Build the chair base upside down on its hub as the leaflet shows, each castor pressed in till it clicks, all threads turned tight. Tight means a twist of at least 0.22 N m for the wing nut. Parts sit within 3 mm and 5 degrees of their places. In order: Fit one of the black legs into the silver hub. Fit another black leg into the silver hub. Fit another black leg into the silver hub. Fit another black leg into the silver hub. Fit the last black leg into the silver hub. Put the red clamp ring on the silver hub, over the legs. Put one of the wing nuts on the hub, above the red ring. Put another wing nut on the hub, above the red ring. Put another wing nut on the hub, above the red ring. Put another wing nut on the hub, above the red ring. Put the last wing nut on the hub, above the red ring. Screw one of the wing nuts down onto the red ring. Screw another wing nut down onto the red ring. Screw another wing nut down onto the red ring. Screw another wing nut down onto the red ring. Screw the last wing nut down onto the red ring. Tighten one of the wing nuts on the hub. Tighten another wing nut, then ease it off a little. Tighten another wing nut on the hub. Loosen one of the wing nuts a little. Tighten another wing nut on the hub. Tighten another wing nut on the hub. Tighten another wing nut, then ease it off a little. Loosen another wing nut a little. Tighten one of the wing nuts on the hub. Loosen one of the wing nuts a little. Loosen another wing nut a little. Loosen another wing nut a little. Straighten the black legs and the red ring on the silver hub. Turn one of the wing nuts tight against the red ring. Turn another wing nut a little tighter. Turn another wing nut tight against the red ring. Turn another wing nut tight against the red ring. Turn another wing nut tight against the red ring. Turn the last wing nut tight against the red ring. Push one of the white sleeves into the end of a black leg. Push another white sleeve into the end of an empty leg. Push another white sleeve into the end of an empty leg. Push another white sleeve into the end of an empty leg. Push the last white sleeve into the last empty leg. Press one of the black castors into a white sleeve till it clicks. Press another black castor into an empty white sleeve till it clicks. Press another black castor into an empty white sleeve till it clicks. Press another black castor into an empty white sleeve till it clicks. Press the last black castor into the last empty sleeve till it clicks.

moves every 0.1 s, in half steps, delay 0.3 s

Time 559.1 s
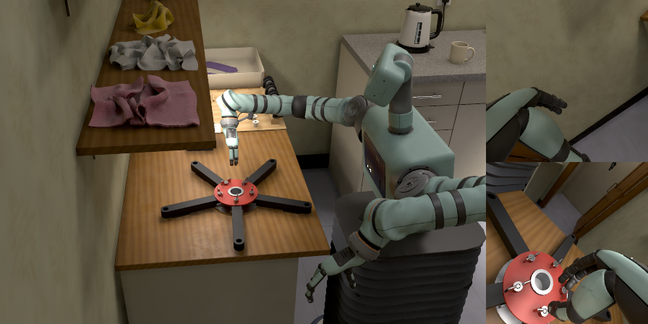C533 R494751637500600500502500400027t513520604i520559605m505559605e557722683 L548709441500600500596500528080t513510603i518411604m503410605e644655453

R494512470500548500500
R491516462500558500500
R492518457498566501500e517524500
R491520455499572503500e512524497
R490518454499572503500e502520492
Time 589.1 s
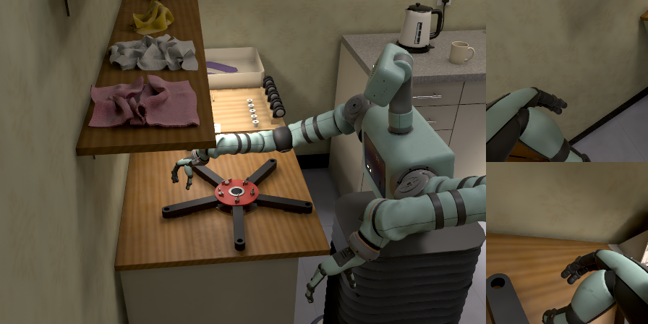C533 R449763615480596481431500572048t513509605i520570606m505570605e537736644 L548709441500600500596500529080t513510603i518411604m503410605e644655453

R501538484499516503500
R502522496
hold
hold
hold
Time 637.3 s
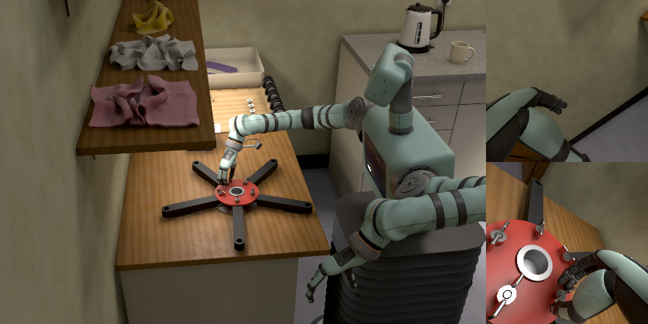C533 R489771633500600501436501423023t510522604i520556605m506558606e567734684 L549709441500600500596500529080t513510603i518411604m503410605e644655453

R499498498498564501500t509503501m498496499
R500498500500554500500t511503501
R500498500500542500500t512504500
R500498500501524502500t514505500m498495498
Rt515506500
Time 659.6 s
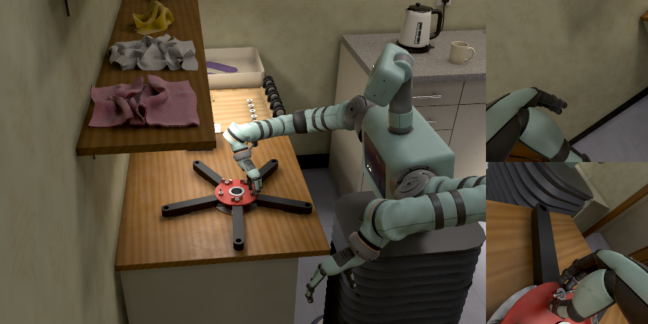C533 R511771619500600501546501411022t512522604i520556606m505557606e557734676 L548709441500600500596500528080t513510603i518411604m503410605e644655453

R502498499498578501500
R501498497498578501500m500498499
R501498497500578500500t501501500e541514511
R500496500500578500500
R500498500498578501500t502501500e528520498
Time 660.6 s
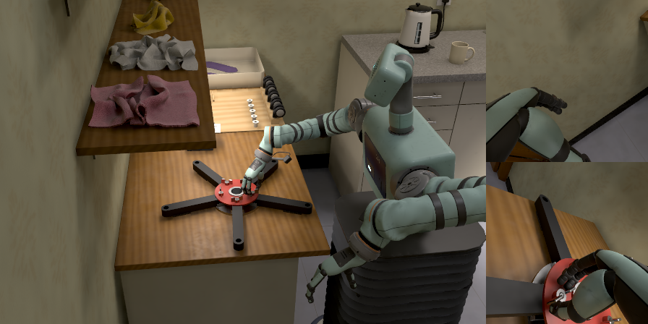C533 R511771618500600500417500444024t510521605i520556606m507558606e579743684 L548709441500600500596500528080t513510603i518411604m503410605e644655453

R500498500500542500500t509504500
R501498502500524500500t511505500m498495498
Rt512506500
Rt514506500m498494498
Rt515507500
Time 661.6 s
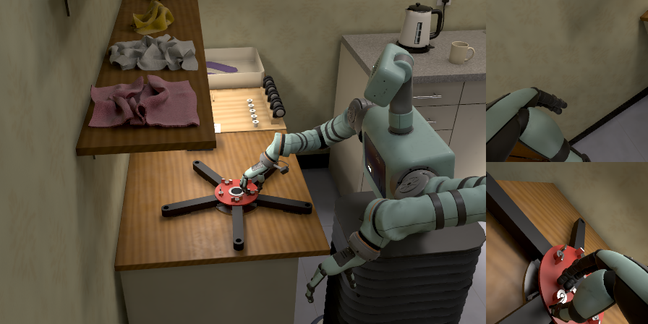C533 R511771617499600500400499491024t507521605i520556606m507558606e577751676 L548709441500600500596500528080t513510603i518411604m503410605e644655453

Rt518509498m497491497
Rt519510498
Rt519510497
R502498503500488500500t519511497
R503498505500462500500t520511497m499490497e511480524
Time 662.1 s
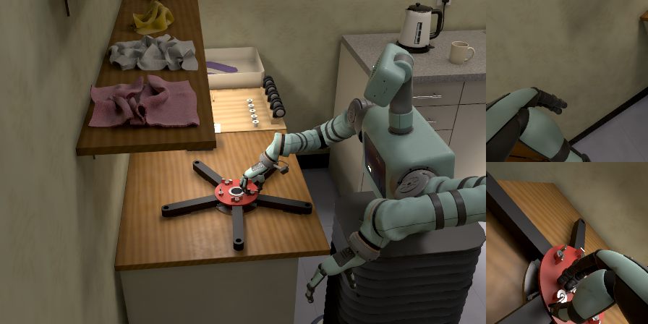C533 R511771617499600500400499491024t509520604i520556606m505558606e577751676 L548709441500600500596500528080t513510603i518411604m503410605e644655453

R503498505500444500500t519505497i500506500m499496497
R503498505500442500500t516501497i500508500m499500497
R502498503500450500500t512499498m499503498
R501496502501460502500t509498499m499504499
R501494502501470502500t503497500m500505501
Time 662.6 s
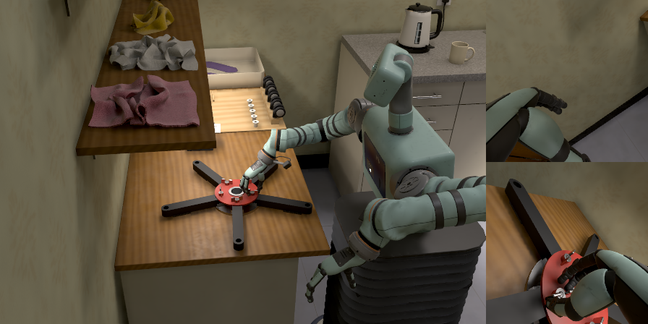C533 R511772618500600500409500459023t520522604i520559606m504556605e579746681 L548709441500600500596500528080t513510603i518411604m503410605e644655453

R501492502500482500500t492495502m502505502
R501492502500492500500t487495502
Rt488496501
Rt490498500
hold
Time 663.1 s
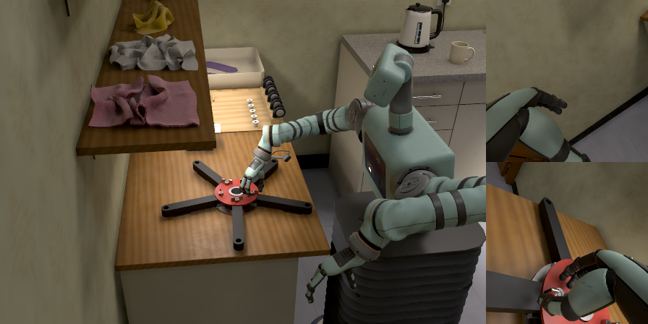C533 R511771619499600500425500434032t528518603i520564606m504562604e579740686 L548709441500600500596500529080t513510603i518411604m503410605e644655453

hold
hold
R503484501t500503500i500496499m500498500
R501470502500498500500t500505500i500494499m500495500e489488502
R498466501500494500500i500495500
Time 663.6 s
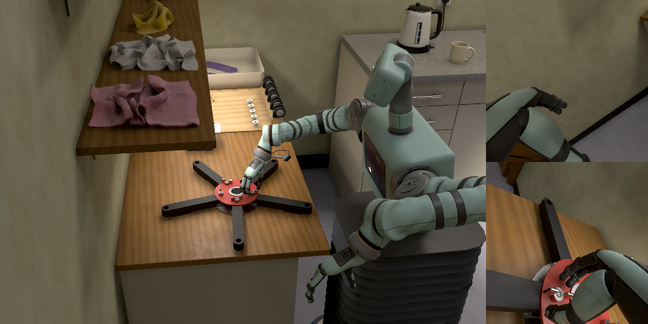C533 R511771619499600500426500433037t513515604i520564606m505564605e579740686 L548709441500600500596500528080t513510603i518411604m503410605e644655453

R494468499500486500500t500504500i500496500m500495500
R487476499499472498500t500504500
R479484502499458498500t500502500i500499500m500499500
R472490502500446500500t500507498i499497499m500497499e461494483
R467494501500436500500t499500500i499500500m500499500e450500473
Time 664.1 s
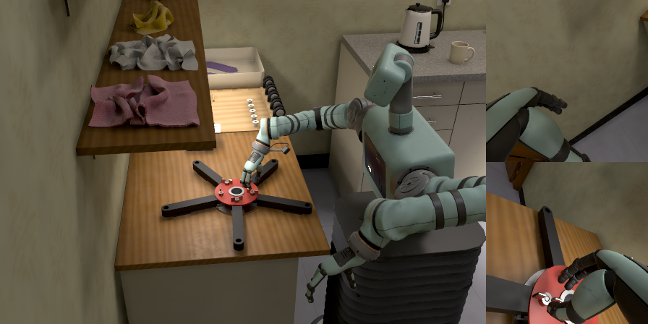C533 R510765619499600501430500429026t513519604i520558605m505558605e576736687 L548709441500600500596500528080t513510603i518411604m503410605e644655453

R467496501500432500500t500504500i500498500m500498500e441498467
R466496499500430500500t500498501i501501501m500501501e437494461
R466496499500430500500t500503500i500499500m500499500
R467496501500430500500t500498500i500501500m500501500
R467496501500430500500
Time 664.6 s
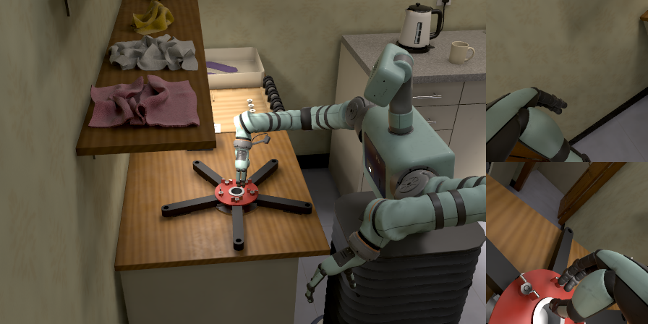C533 R501763619500600500483500401019t513524604i520555605m505555605e564734682 L548709441500600500596500528080t513510603i518411604m503410605e644655453

R466496499501430502500
R466496499501430502500
R468498500501432502500
R471502500501440502500
R476506500503450501500
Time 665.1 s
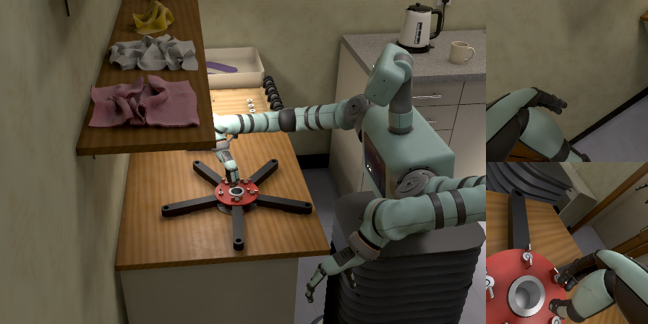C533 R491763619500600499550499413021t513522604i520556605m505556605e544728667 L548709441500600500596500529080t513510603i518411604m503410605e644655453

R486514500503466501500
R493518500503478501500
R498510501
R501502502501498502500
hold
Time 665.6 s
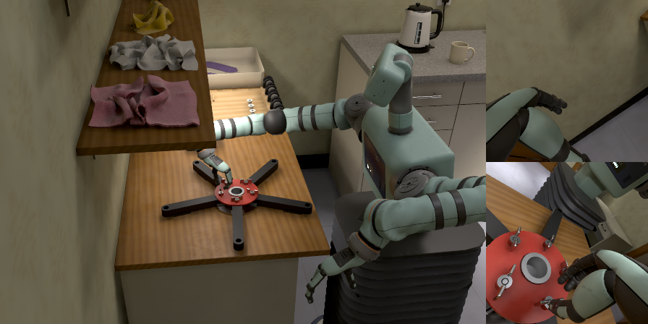C533 R484765619501600499584499445022t513522604i520556605m505556605e532720650 L548709441500600500596500528080t513510603i518411604m503410605e644655453

hold
R502504503501502502500
R501512504
R501514502501502502500
R501514502
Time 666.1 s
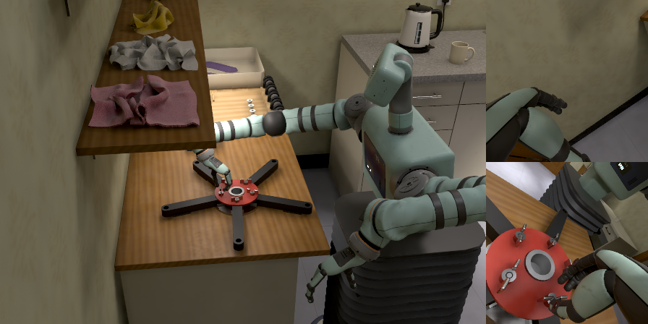C533 R483767619500600500585500448022t513522604i520556605m505556605e531720648 L548709441500600500596500528080t513510603i518411604m503410605e644655453

R501512502
R503506501500504500500
R503502501500526500500e509504520
R504498502500550500500
R504498502498566501500
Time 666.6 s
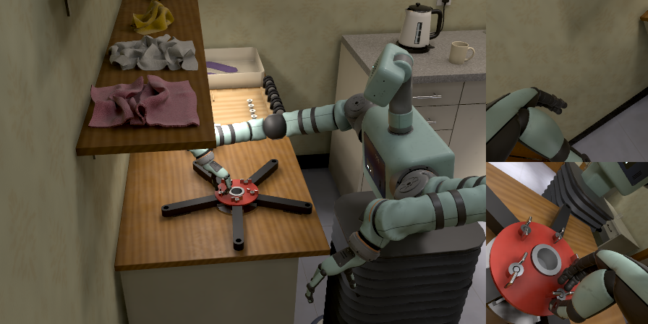C533 R483771619500600501584501446022t513522604i520556605m505556605e531723646 L548709441500600500596500528080t513510603i518411604m503410605e644655453

R503496501498578501500
R503496501498584501500
R503498501498584501500m500498500
R502498499498584501500
R502498499498584501500e553522546
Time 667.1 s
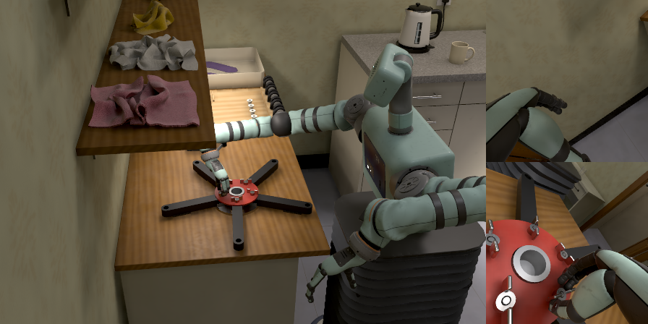C533 R483771619500600501542501409023t513522604i520556605m506558605e538727658 L548709441500600500596500528080t513510603i518411604m503410605e644655453

R502498499497584502500
R502498499497582502500m499497499
R502498499498576501500t501502500
R501498497498568501500m498496499
R499498498498558501500t504504500i500499500e516508509
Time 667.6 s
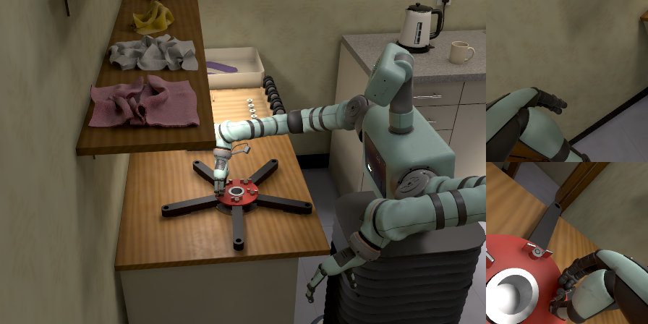C533 R484771618500600501465501406024t511521604i520556605m507558606e552733673 L549709441500600500596500528080t513510603i518411604m503410605e644655453

R500498500498546501500t505509498i500497499m499494498
R499498503499526503500t507513498i500495499m499493498
Rt508511498
Ri500499500m498494498
Rt508508499m497495498
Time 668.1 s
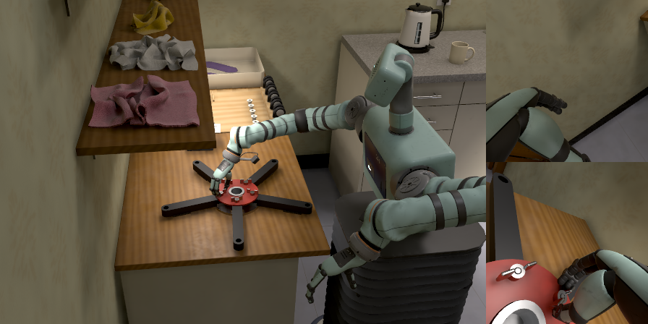C533 R484771617500600500423500436024t506520604i520555605m507558606e558734678 L548709441500600500596500528080t513510603i518411604m503410605e644655453

R499498503502504499500t508505500i500502501
R498498501502510499500m498496499
R498498501500518500500t508504500i500502500
R499498503500518500500m498497499
R498498504500514500500t508504500i500501500
R498498504500510500500t508504500
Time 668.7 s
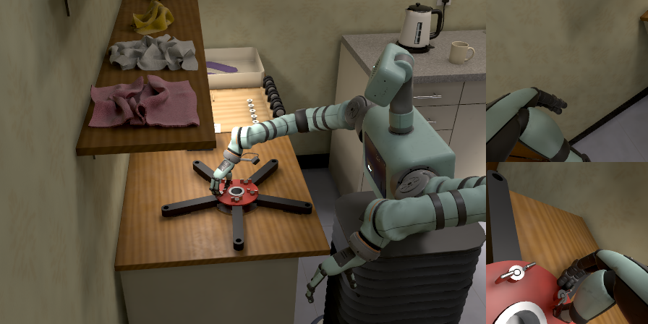C533 R484771617499600500421500439023t505521604i520553605m507559606e559734678 L548709441500600500596500528080t513510603i518411604m503410605e644655453

Rm498496499
Rt508505500m498497499
Rm498495499
R499498506503498501500
R499498506503474501500
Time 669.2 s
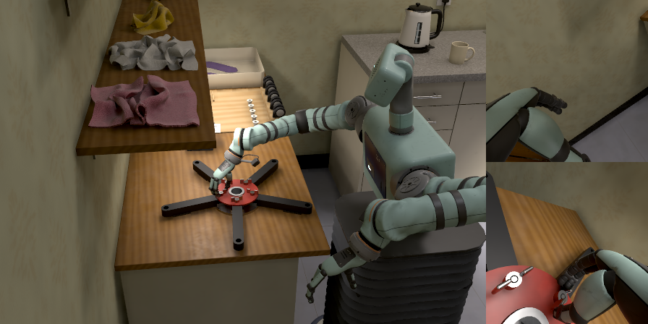C533 R484771617500600500415499448024t504520604i520555605m508558606e559735677 L548709441500600500596500528080t513510603i518411604m503410605e644655453

R500498507502448499500m498496499
R498498508500440500500t507503500i500502500m498499499
R498498508500442500500t504497500i500506500m499504499
R499496506500450500500t502494500i500508500m499507499
R499496503500462500500t501493500i500507500m499507500
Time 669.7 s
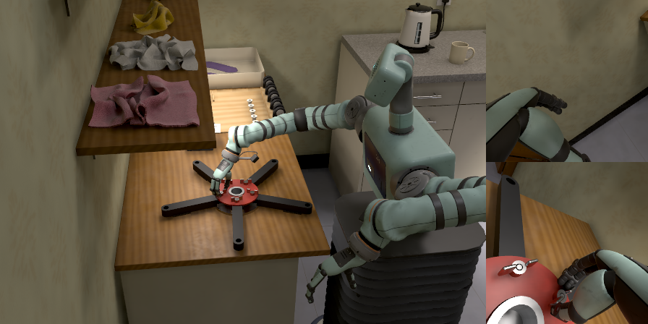C533 R484772617500600501432500427023t510521604i520555605m507557606e558733678 L548709441500600500596500528080t513510603i518411604m503410605e644655453

R501494502500476500500
R501490502500486500500t500498500m500501500
hold
hold
hold
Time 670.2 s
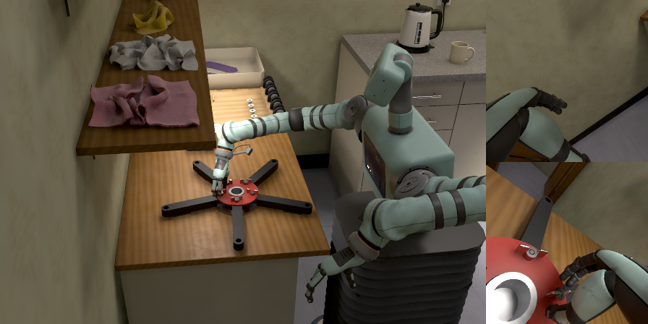C533 R483771618499600501462500407037t513515604i520564605m505565605e554731675 L548709441500600500596500528080t513510603i518411604m503410605e644655453

R503484501t500505500i500496500m500495500
R503464501
R504442502500498500500i500496500m500496500
R505428504t500503500i500499500
R507430510500494500500t500501500i500499500
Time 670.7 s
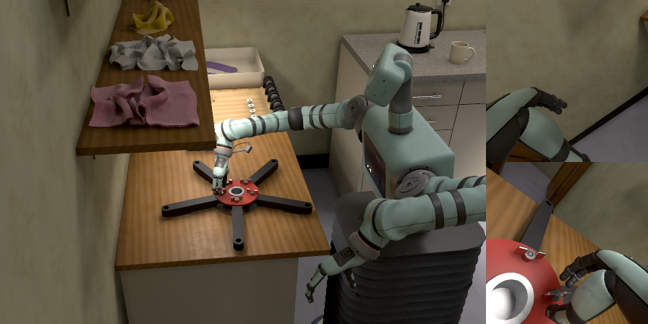C533 R483768618499600501464500407033t513517604i520562605m505562605e553730675 L548709441500600500596500528080t513510603i518411604m503410605e644655453

R510440515500490500500t500503500m500498500e496476508
R519464524499486498500t500507499i500497500m500496499
R524484535499480498500t500499500i500499500m500500501
R532494551500470500500t500498500m500501500
R542498561502462499500
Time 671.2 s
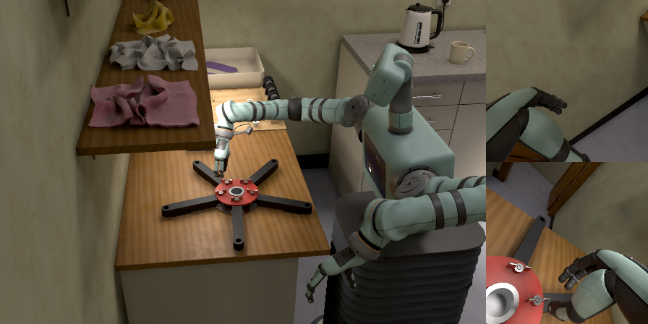C533 R485752621499600501469500405025t513521604i520559605m505558605e552722679 L548709441500600500596500528080t513510603i518411604m503410605e644655453

R538498556501466497500m500501500
R529498543501474497500t500499500
R517498525501484497500
hold
R503498501500500500500
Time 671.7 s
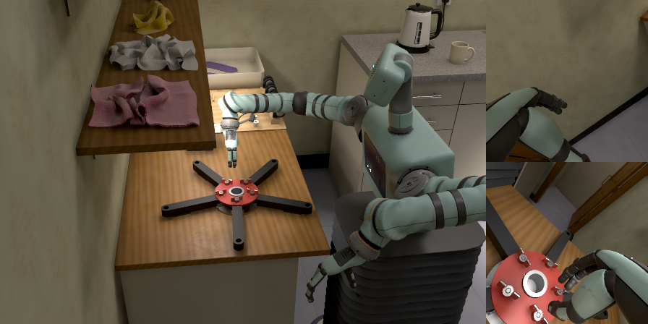C533 R494751635499600500497500400026t513520604i520559605m505559605e558719684 L548709441500600500596500528080t513510603i518411604m503410605e644655453

hold
hold
hold
hold
R502496499
hold
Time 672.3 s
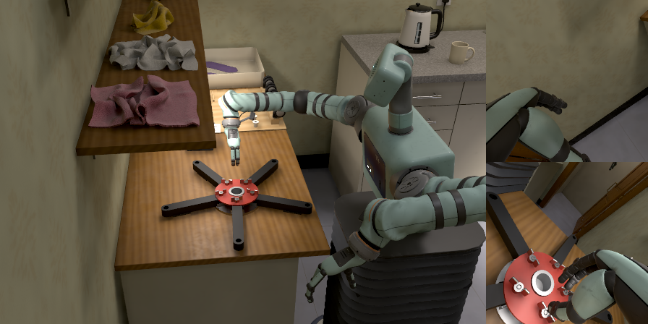C533 R495751637500600500502500400026t513520604i520559605m505559605e559718685 L548709441500600500596500528080t513510603i518411604m503410605e644655453

hold
hold
R503488501
R503480501
R502484499
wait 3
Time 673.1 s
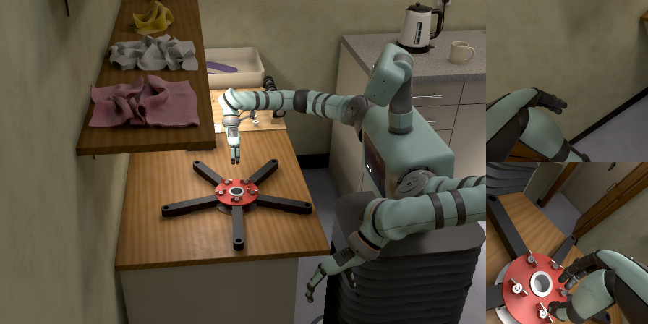C533 R495749637500600500502500400026t513520604i520559605m505559605e559717686 L548709441500600500596500528080t513510603i518411604m503410605e644655453

B499498503
B496489511
B493477521
B489467532
B486457541
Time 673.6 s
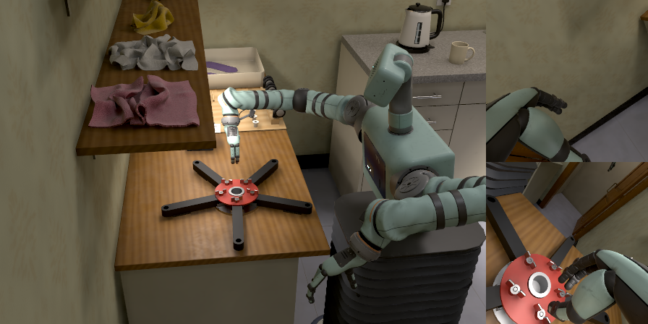C533 R495749636500600500503500400026t513520604i520559605m505559605e558717686 L549709441500600500596500529080t513510603i518411604m503410605e644655454

B485449548
B483444554
B482441557
R500498500 B483440557
B483442555
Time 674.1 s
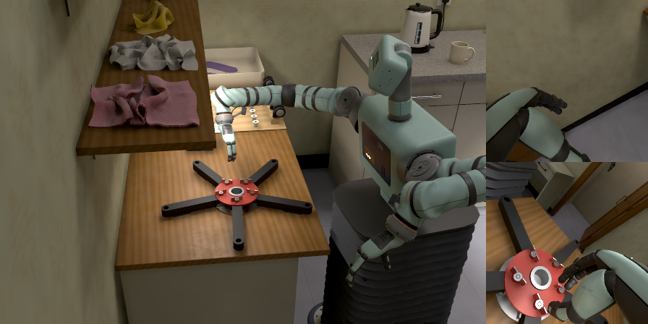C533 R490748640500600500517500402026t513520604i520559605m505559605e547716697 L573708455500600500590500543080t513510603i518411604m503410605e663655478

B484447551
B486454544
B488463535
B492474525
B496486514
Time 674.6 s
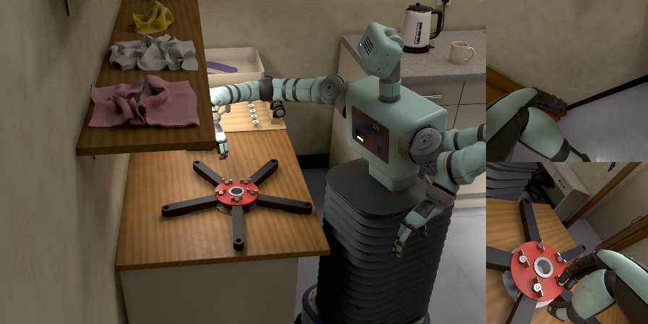C533 R482749643500600500538500407026t513520604i520559605m505559605e525717710 L601708480500600500579500561080t513510603i518411604m503410605e685655521

hold
hold
hold
hold
hold
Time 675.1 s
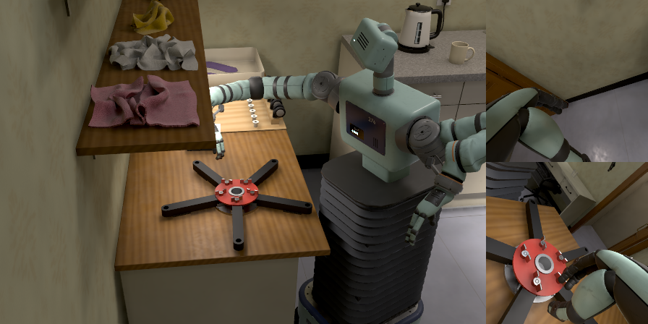C533 R479749643500600500544500410026t513520604i520559605m505559605e516717713 L609708488500600500575500566080t513510603i518411604m503410605e691655538

hold
hold
hold
hold
hold
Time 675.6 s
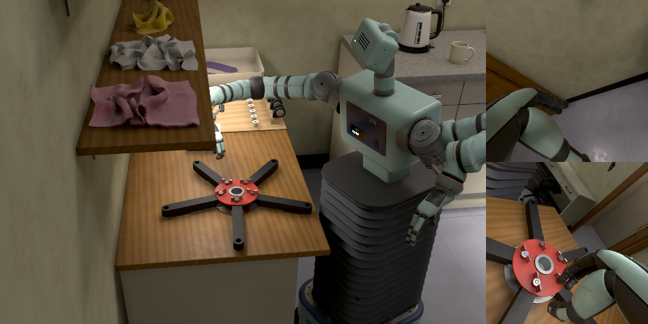C533 R479749643500600500543500410026t513520604i520559605m505559605e516716714 L609709488500600500575500566080t513510603i518411604m503410605e691655539

R508500526500510500500
R514504556500520500500
R519506581500530500500
R525508600500536500500
R527510610500540500500
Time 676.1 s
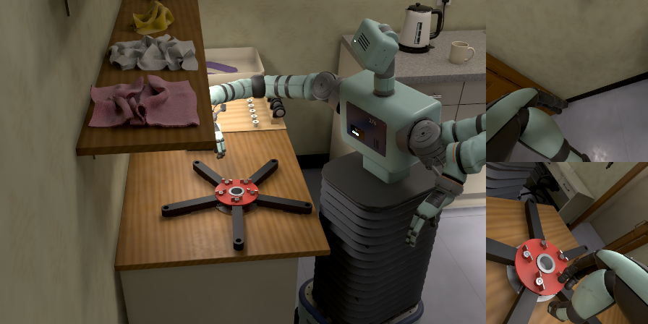C533 R480749646500600500538500408027t513520604i520559605m505559605e517716716 L609709487500600500575500566080t513510603i518411604m503410605e691655539

R529510613500544500500e595464583
R529512613499544498500e598490569
R529512616501544497500t500497500i500503500m500503500e603512558
R528512619502544499500t500492500i500508500m500508500
R528512619502544499500
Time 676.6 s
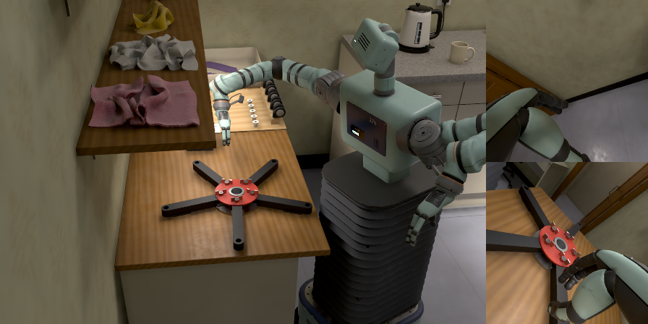C533 R487752675499600499502500400027t513520604i520559605m505559605e539707740 L609709488500600500575500566080t513510603i518411604m503410605e691655538

R531512619502544499500
R531514619502546499500
R528514619502546499500
R528512619502544499500
R531514619501544497500
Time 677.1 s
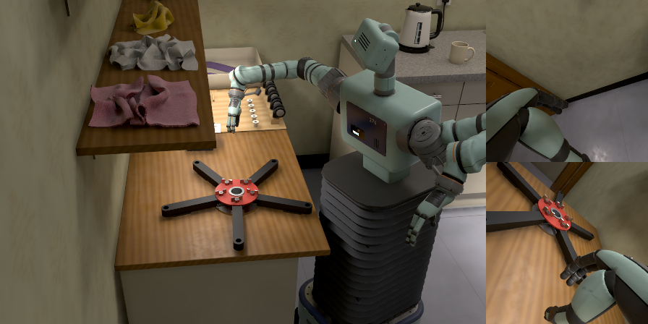C533 R494756707499600499460499408042t513512604i520566605m506566605e568712752 L609709488500600500575500566080t513510603i518411604m503410605e691655538

R531514619501546497500
R530514618502546499500
R530514618502546499500
R530514618502546499500
R530516618500546500500
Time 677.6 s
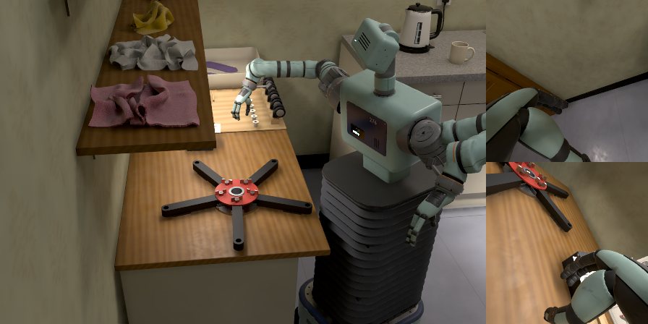C533 R502759740500600499425499434042t513512604i520567605m506567605e589715754 L609709488500600500575500566080t513510603i518411604m503410605e691655538

R530522615500544500500
R529526609502542499500
R525534592502538499500
R520538571502530499500
R513538544502518499500
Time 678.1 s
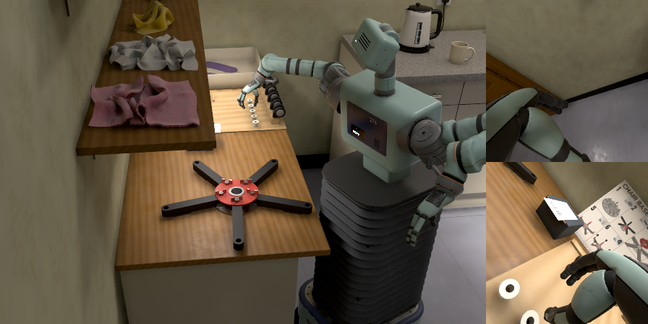C533 R510764772499600499405499470042t513512604i520567605m506567605e597717752 L609709488500600500575500566080t513510603i518411604m503410605e691655538

R506534520500510500500
R505520507
R503506501
hold
hold
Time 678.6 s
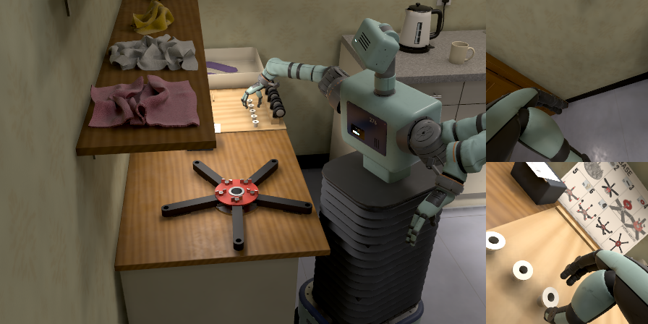C533 R513772787499600500401499489042t513512604i520567605m506567605e596721751 L609709488500600500575500566080t513510603i518411604m503410605e691655538

hold
hold
hold
R501498497
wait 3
R500504500
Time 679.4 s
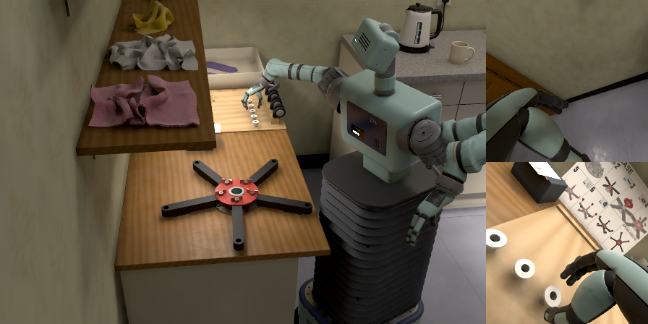C533 R513773786500600500401500490042t513512604i520567605m506567605e596722751 L609709488500600500575500566080t513510603i518411604m503410605e691655538

R500512500
R502516499502500499500
R502516499
R500514500
R500514500
R502510499
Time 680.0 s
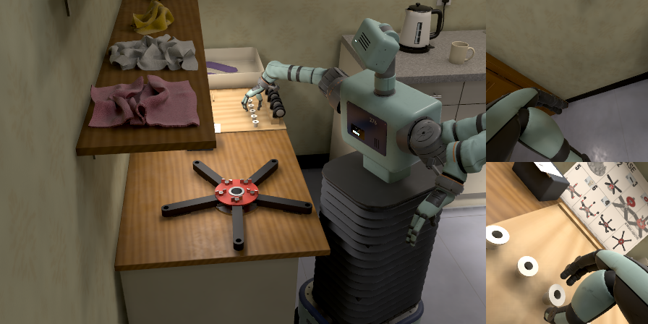C533 R513776786500600500401500490042t513512604i520567605m506567605e595724751 L609709488500600500575500566080t513510603i518411604m503410605e691655538

R502504499
R500502500
hold
hold
Rt500503500i500498500m500497500
